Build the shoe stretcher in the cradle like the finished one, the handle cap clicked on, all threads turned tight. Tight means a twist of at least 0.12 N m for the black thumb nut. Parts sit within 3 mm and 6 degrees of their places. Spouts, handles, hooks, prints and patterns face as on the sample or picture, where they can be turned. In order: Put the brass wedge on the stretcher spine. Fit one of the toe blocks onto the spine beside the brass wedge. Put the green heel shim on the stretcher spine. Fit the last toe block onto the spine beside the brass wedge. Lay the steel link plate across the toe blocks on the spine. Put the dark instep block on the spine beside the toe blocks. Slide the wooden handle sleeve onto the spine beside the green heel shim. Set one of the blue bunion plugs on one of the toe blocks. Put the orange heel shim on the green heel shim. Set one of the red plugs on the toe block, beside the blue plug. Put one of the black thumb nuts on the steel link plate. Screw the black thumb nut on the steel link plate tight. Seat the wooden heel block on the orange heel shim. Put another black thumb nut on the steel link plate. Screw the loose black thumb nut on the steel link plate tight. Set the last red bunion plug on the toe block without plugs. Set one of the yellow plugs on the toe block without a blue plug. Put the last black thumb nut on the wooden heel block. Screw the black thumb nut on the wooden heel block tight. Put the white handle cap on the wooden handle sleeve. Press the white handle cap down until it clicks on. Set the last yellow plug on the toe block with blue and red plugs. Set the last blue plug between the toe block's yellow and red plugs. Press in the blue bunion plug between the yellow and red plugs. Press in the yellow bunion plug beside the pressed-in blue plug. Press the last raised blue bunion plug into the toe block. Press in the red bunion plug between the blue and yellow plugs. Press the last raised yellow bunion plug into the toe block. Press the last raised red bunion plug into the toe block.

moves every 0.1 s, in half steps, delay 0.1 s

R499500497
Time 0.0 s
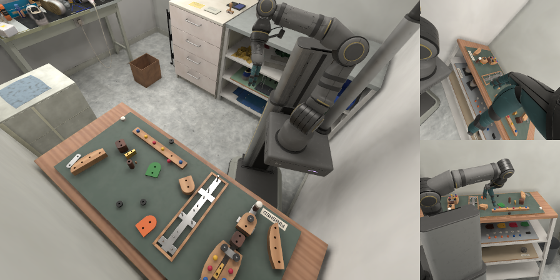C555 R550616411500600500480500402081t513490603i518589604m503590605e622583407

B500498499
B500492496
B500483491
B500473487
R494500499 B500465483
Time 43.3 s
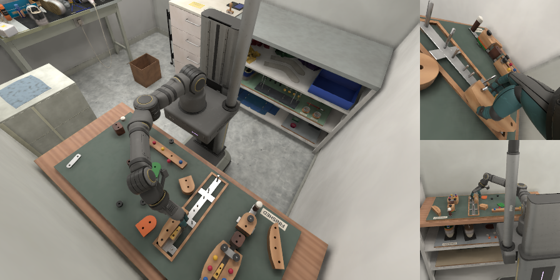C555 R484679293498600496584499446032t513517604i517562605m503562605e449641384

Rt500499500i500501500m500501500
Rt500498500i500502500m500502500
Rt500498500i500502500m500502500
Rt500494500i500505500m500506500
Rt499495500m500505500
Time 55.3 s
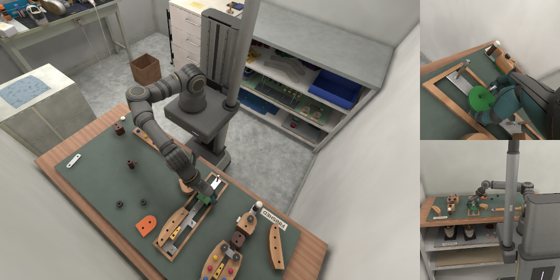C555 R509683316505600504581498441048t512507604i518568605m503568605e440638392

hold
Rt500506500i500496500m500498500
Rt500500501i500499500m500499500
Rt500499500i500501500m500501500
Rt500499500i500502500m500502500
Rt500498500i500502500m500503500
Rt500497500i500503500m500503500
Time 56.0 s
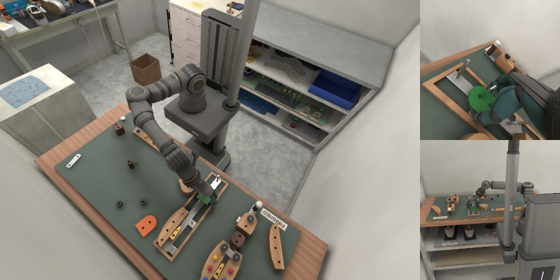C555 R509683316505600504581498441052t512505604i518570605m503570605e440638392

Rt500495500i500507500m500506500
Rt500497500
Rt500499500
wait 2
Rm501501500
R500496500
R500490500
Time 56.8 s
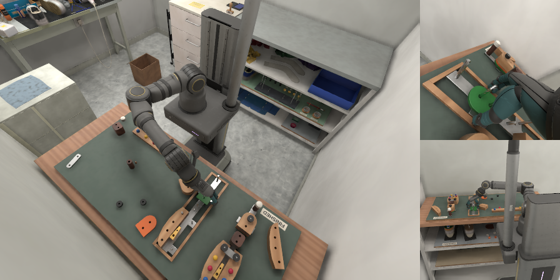C555 R509683316505600503581498441062t512501605i518577605m503576605e440638392

R500474500500508500500
R499452498500518500500
R498432494500534500500
R496422491499552503500e507424515
R498422489499568503500e515412516
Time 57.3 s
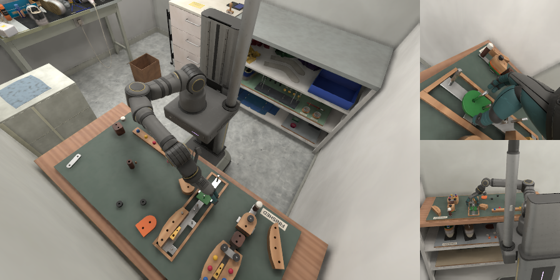C555 R509676315506600503574498433063t512502605i518577605m504577605e440632393

R499428487498578504500
R500446486499582503500
R499468484500584504500
R499486484500582504500e562432493
R497494485500582504500e564450485
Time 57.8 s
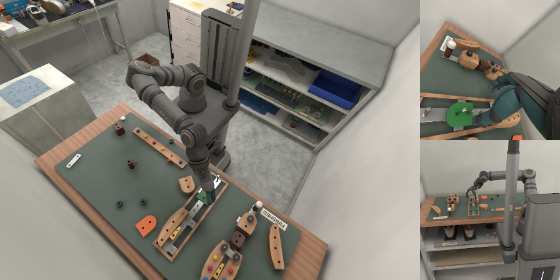C555 R509662312503600501519500402063t512502605i518577605m504577605e450608396

R499496487499574503500e560468478
R498496489499562503500
R497498492501544502500
R498498497500526500500
R499500498500512500500
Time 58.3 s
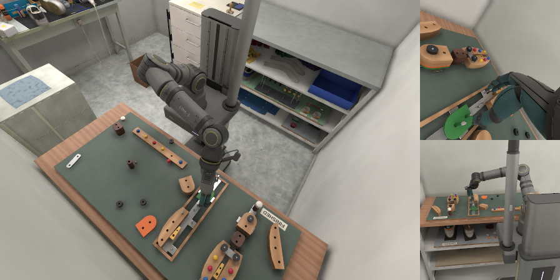C555 R509662309500600500473500404063t512502605i518577605m504577605e460604392

hold
hold
hold
B500501500
B499507500
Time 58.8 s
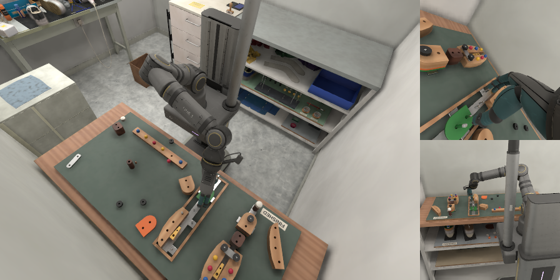C555 R509662309500600500467500405063t512502605i518577605m504577605e462603391

B498517500
B496530500
B495542500
B493552500
B492558500
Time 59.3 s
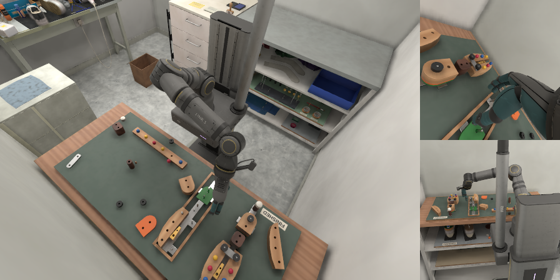C555 R522662302500600500468500405063t512502605i518577605m504577605e472603386

B492563500
B492565500
B492564500
B492560500
B493553500
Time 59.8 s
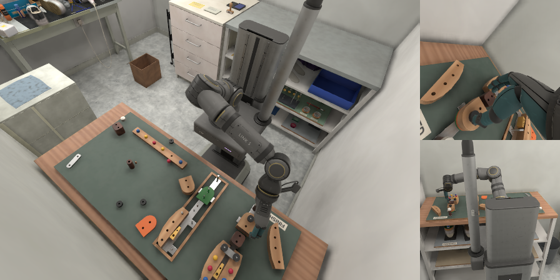C555 R552662285500600500468500405063t512502605i518577605m504577605e501603370

B494545499
B496535499
B497523500
B499510501
hold
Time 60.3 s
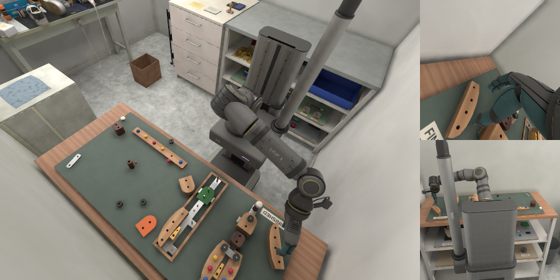C555 R569662276500600500467500405063t512502605i518577605m504577605e520603359

hold
hold
hold
hold
hold
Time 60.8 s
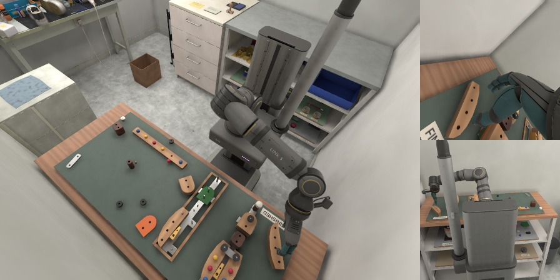C555 R568662276500600500468500405063t512502605i518577605m504577605e521603359

R498500501500504500500t500501500i500499500m500499500
R499504498500510500500t501504500i500497500
R500510496500526500500t501501500i500499500
R497518492500542500500
R498526489500564500500t500499500
R497530485500578500500e566530450
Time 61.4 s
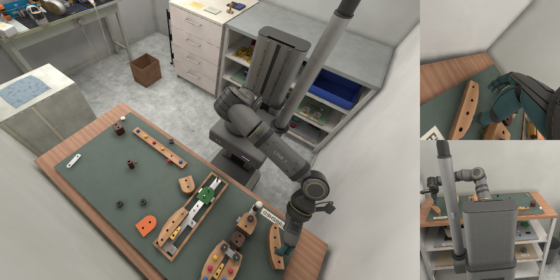C555 R568664276500600500455500411060t513503605i518575605m504576605e524604357

R499530484500588500500e574546445
R498532482500592500500e580556446
R499532484498592501500e586564449
R499532484499588503500e590574456
R499528487501578502500
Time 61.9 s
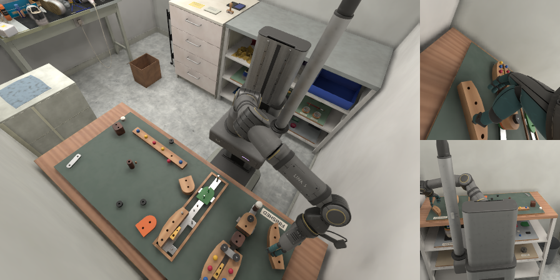C555 R568671272501600500409501458060t513503605i518575605m504576605e541613345

R497524488500564500500
R496516493498542501500
R498510497498524501500
hold
hold
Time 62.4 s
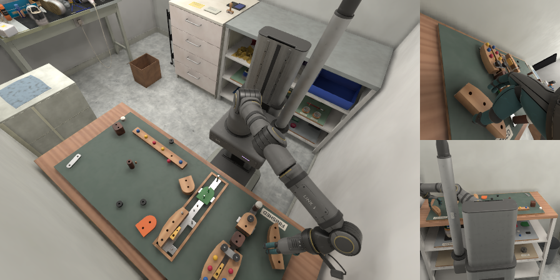C555 R568676269500600500400500502060t513503605i518575605m504576605e556627340

hold
hold
R497508499t500505500i500495500m500495500
R496516498
R495522496i500495500m500495500
R498520497t500504500i500495500m500495500
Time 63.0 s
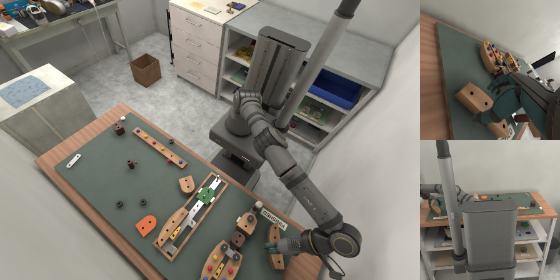C555 R568678269500600500400500504054t513506605i518572605m504573605e557628340

R498516497t500504500i500495500m500495500
Rt500504500i500495500m500495500
R497504499t500504500i500495500m500495500
Rt500504500i500495500m500495500
Rt500504500i500495500m500495500
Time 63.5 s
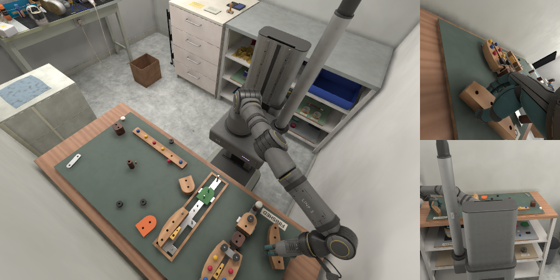C555 R568681268500600500400500503041t513511605i518565605m504566605e558630340

Rt500504500i500495500m499500500
Rt499500500i500499500m500499500
Rt500509499i500495499m500497499
Rt501518496i500490497m500494498
Rt502524494i499486496m500492498
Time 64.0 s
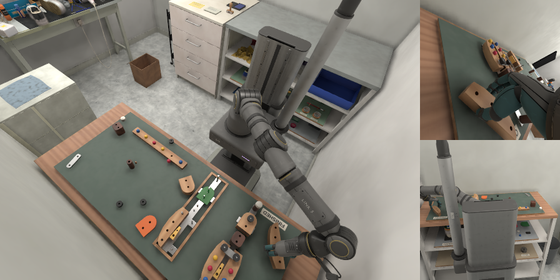C555 R568681268500600500400500503035t513514605i518561605m504562605e558630340

hold
Rt502523494i499485496m500491498
hold
hold
hold
Rt503523494i500487497
